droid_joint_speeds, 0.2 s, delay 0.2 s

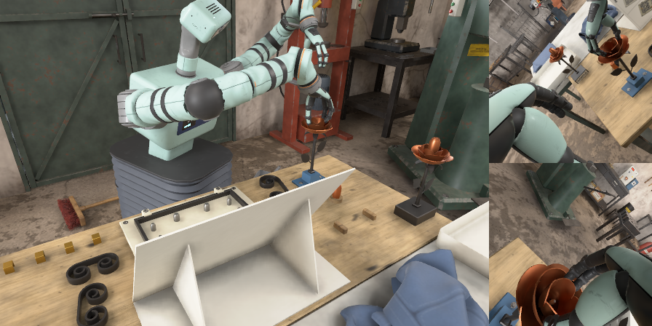R joints 118 38 -71 87 118 -73 34, 533 90 217, 0 -1 -100, 45 90 -1, 43, tips 12 10 104, 18 66 105, 3 65 105. L joints 120 114 -61 118 149 -100 46, 403 320 332, 0 0 -100, -91 42 0, 77, tips 13 6 104, 18 -84 105, 3 -84 105. Torso joints 137. Base. Camera 891 -830 576, -49 73 -47, 83 56 1

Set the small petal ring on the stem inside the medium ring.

[0.06, 0.01, 0.03, -0.04, 0.09, -0.07, 0.00, 0.44, 0.000, 0.010, 0.000, 0.000, 0.000, 0.000, 0.000, -0.006, 0.000, 0.00, 0.00, 0.00, 0.00, 0.00, 0.00, 0.00, 0.04, 0.000, 0.000, 0.000, 0.000, 0.000, 0.000, 0.000, 0.000, 0.000, 0.000, 0.000, 0.000, 0.00]
